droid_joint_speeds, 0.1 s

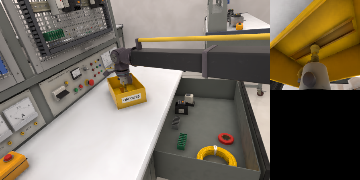R joints -68 87 290 285 0 -87 140, 449 974 818, 0 0 -100, 95 30 0, 40. Torso joints 574. Camera -257 604 1224, 82 37 -45, 35 -93 -13

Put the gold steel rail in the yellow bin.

[0.00, 0.12, -0.002, -0.002, 0.00, -0.12, 0.00, 0.00, 0.000]
